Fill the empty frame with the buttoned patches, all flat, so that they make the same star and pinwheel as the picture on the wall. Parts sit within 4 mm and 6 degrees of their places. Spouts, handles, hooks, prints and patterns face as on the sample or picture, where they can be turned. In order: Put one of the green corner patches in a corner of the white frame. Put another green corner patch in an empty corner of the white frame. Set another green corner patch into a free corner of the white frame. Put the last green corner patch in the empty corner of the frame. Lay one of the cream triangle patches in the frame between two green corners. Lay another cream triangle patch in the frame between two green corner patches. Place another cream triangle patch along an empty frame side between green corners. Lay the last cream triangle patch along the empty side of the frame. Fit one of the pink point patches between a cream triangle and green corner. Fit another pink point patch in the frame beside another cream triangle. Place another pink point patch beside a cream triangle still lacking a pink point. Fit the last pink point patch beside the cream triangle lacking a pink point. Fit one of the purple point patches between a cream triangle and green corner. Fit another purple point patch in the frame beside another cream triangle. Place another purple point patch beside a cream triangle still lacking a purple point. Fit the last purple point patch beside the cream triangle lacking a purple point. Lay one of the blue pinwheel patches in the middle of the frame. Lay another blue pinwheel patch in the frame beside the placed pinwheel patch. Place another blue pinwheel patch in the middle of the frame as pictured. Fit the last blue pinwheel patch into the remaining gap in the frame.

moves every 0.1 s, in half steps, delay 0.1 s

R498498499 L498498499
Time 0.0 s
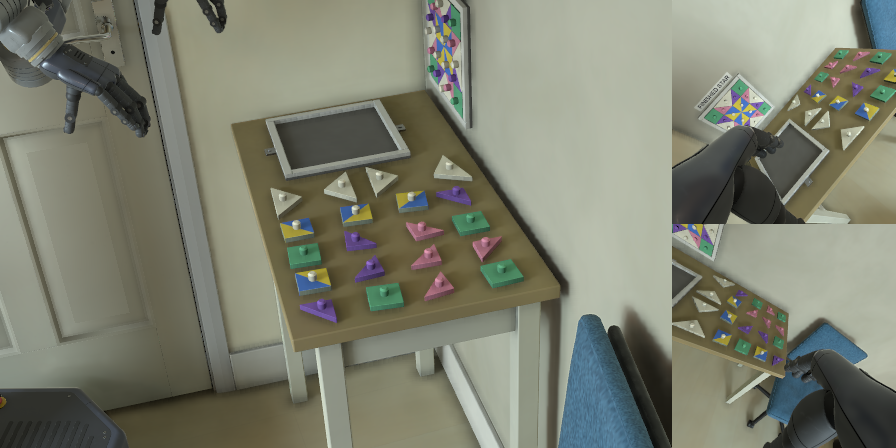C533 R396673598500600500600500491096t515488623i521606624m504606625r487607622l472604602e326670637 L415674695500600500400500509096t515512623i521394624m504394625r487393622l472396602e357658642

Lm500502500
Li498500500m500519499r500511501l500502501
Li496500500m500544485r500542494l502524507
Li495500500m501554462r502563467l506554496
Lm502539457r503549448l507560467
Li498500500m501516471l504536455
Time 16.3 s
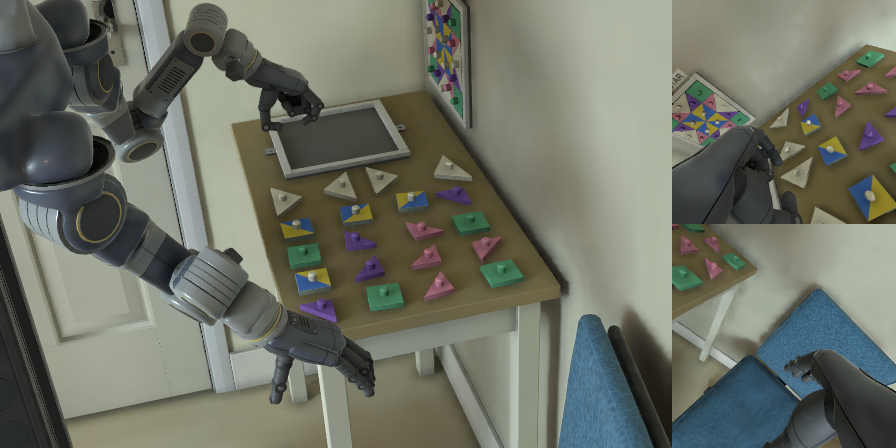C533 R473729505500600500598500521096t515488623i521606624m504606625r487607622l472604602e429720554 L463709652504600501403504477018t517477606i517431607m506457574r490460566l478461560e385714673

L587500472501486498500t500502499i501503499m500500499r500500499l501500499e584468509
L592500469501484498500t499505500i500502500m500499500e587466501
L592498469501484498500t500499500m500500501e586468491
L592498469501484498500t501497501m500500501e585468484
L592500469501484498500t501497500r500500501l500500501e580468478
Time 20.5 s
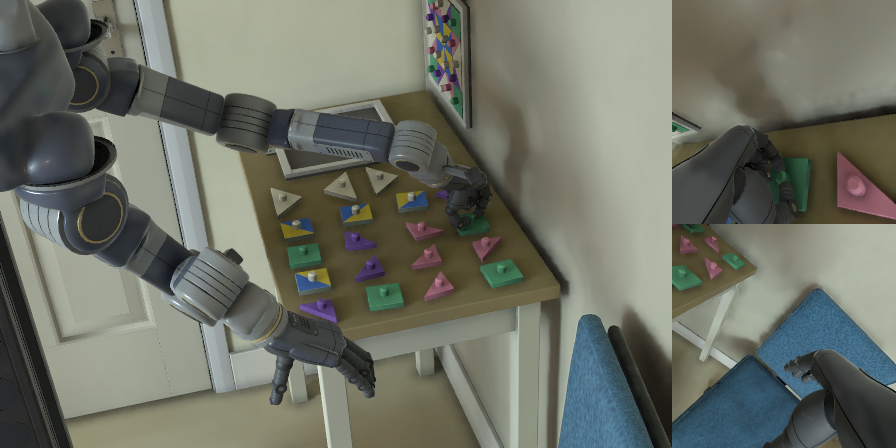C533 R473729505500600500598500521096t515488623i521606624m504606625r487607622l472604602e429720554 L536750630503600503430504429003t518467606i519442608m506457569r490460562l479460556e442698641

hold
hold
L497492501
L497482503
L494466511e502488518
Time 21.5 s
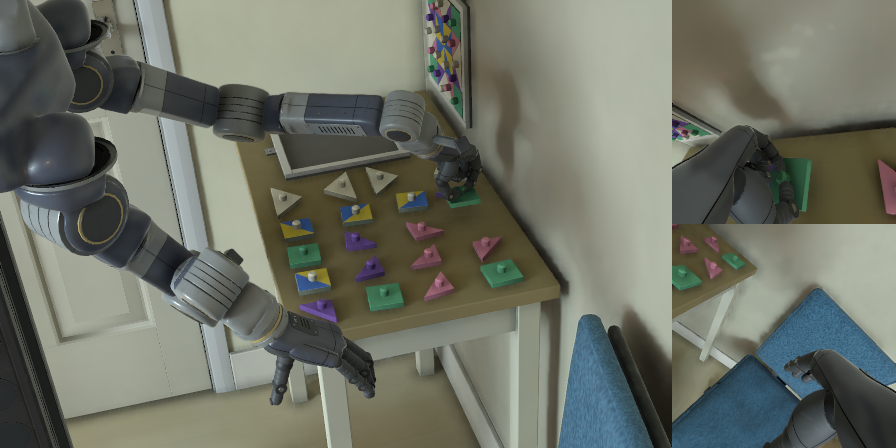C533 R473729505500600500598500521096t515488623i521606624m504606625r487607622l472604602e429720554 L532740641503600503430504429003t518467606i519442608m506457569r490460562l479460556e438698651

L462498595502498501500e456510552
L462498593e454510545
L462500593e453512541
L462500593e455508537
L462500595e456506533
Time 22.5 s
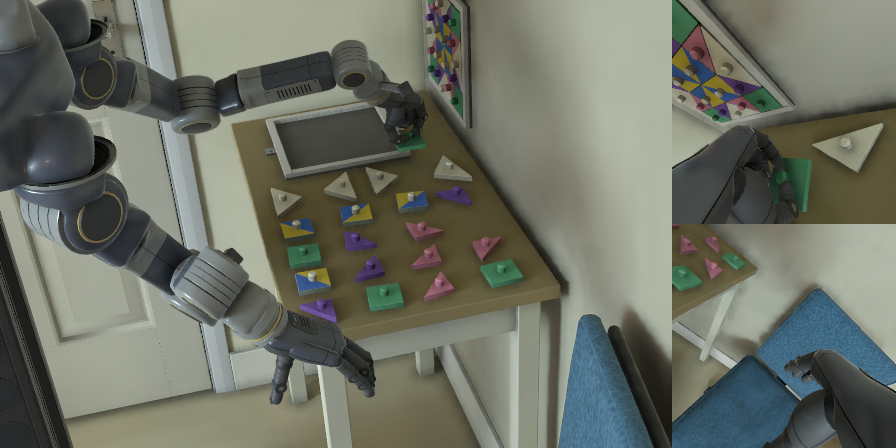C533 R473729505500600500598500521096t515488623i521606624m504606625r487607622l472604602e429720554 L512739693503600503431504428003t518467606i519442608m506457569r490460562l479460556e414702673

L462496593e472492520
L461498592e476490519
L461498592500498500500e481486519
L462498593e485482518
L462498593
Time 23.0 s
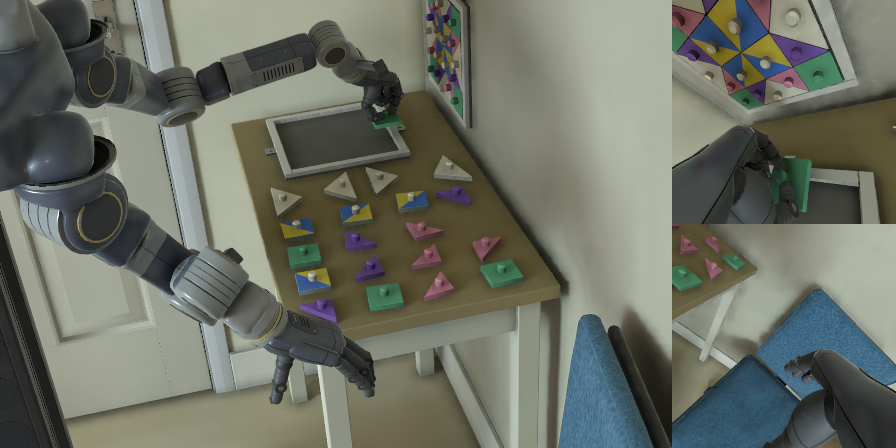C533 R473729505500600500598500521096t515488623i521606624m504606625r487607622l472604602e429720554 L502739719503600503431504427003t518467606i519442608m506457569r490460562l479460556e406700679

L463502591
L468510578
L473516563
L482518538503498499500
L489514517
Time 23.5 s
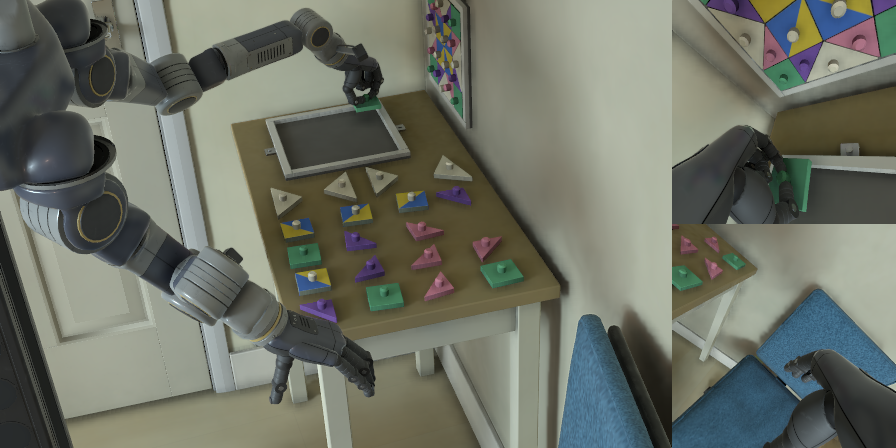C533 R473729505500600500598500521096t515488623i521606624m504606625r487607622l472604602e429720554 L493742742503600502431504427003t518467606i519442608m506457569r490460562l479460556e405695682

L496508505
L498502499500500500500
hold
hold
hold
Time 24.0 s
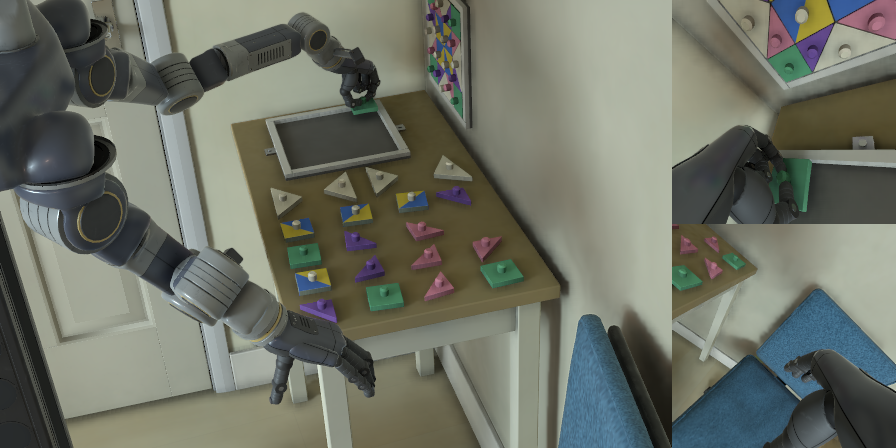C533 R473729505500600500598500521096t515488623i521606624m504606625r487607622l472604602e429720554 L492744744503600503432504427003t518467606i519442608m506457569r490460562l479460556e405696682

hold
L499496496
L500494494
L499496496
hold
hold
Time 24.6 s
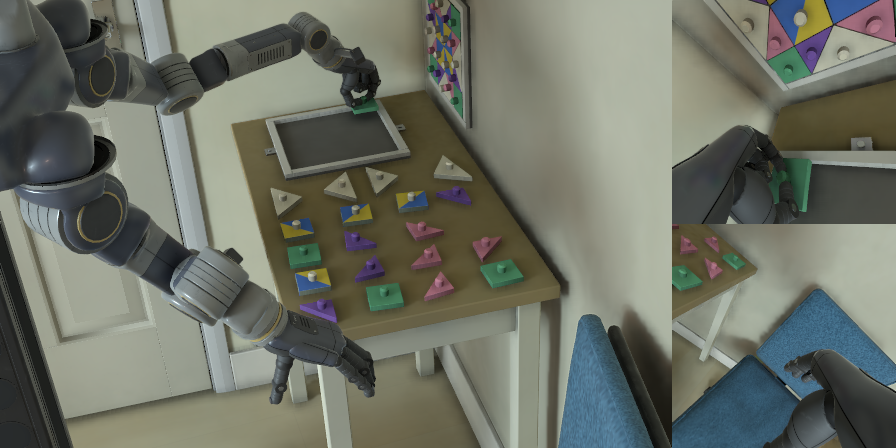C533 R473729505500600500598500521096t515488623i521606624m504606625r487607622l472604602e429720554 L492744744503600503432504427003t518467606i519442608m506457569r490460562l479460556e405696682

hold
L499506497
L499516497
L497518497
L499514497
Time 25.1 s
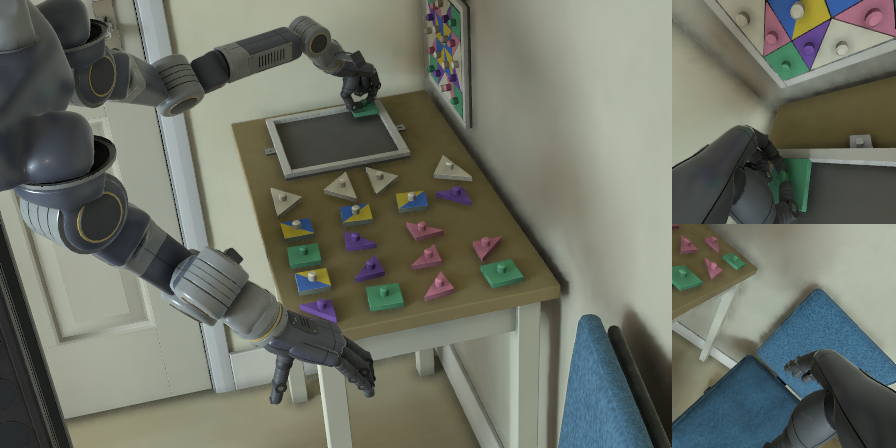C533 R473729505500600500598500521096t515488623i521606624m504606625r487607622l472604602e429720554 L492746744503600503432504427003t518467606i519442608m506457569r490460562l479460556e406696682

L500508500
L503504503
L501502503
L500502500
L499498497i500501500
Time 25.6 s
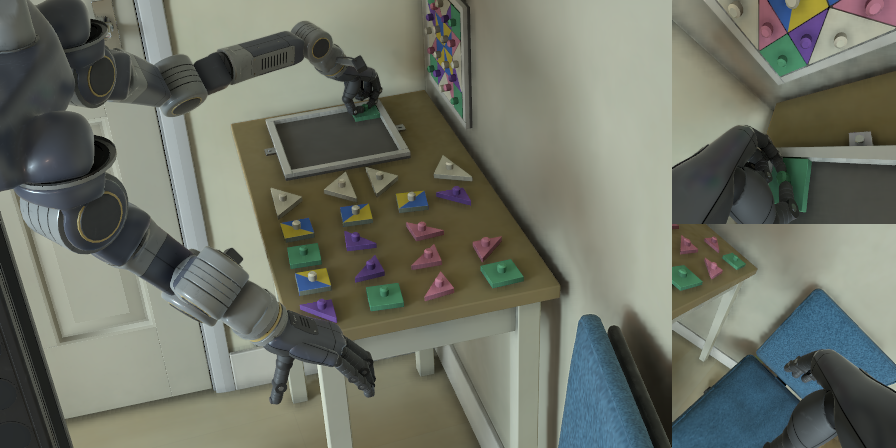C533 R473729505500600500598500521096t515488623i521606624m504606625r487607622l472604602e429720554 L492749745503600503432504427003t518467606i519442608m506457569r490460562l479460556e407696681

L499496497t500501500i500499500
Lt500503500i500498500
Lt500504501i500496500
Lt500504502
Lt500501500
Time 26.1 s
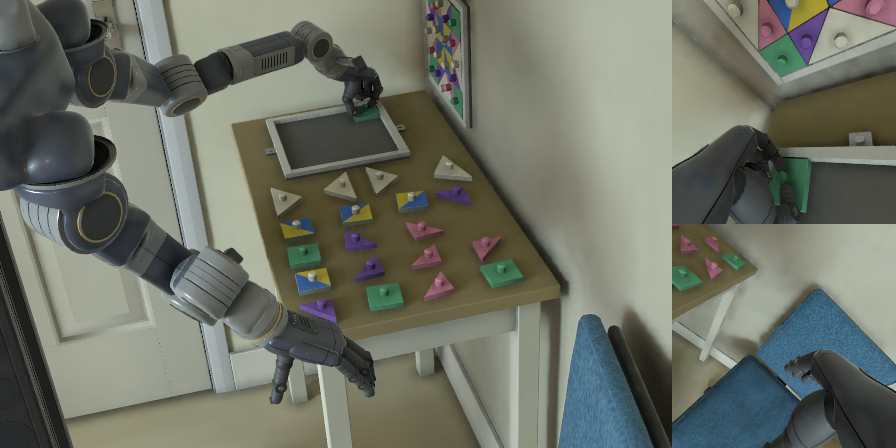C533 R473729505500600500598500521096t515488623i521606624m504606625r487607622l472604602e429720554 L492749745503600503432504427008t518470607i519438608m506457569r490460562l479460556e407696681

L499496497t500502500i499496500m500500501
L497486497t500501499m500500503r500500502l500500501
L496474492500502500500m500500503l500500502
L494460476500508500500m500500503r500500502e478500509
L490454458500514500500i500500499r500500502e463508508
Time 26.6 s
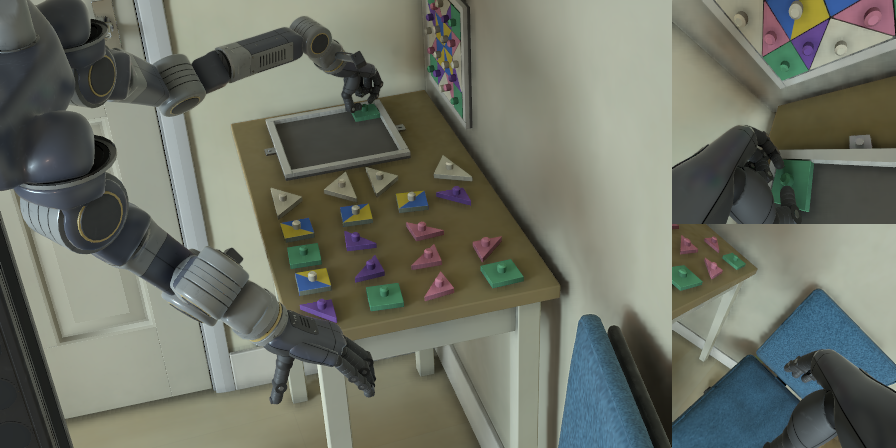C533 R473729505500600500598500521096t515488623i521606624m504606625r487607622l472604602e429720554 L492745744503600503431504428012t518472606i518434608m506457572r490460564l479460558e406696681

L482466432500520500500l500501501e451526499
L477480409500524500500m500500501e446540489
L475490398500526500500e447544483
L476496396500526500500l500500501e452542479
L477500394497526501500e460538475
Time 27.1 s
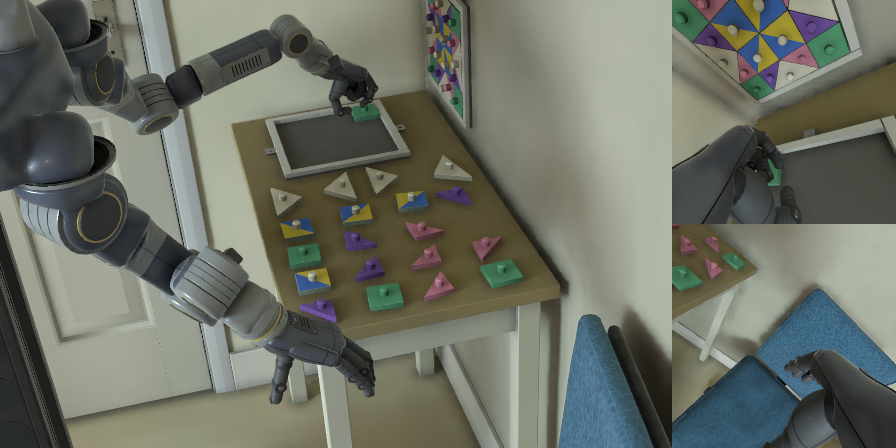C533 R473729505500600500598500521096t515488623i521606624m504606625r487607622l472604602e429720554 L487739722504600503418505443012t518472606i518434607m506457574r490460566l479461559e393704680

L477500394497528501500e463534474
L475500393500528500500e465532473
L474500395500526500500
L474500395497526501500
L477500394497528501500
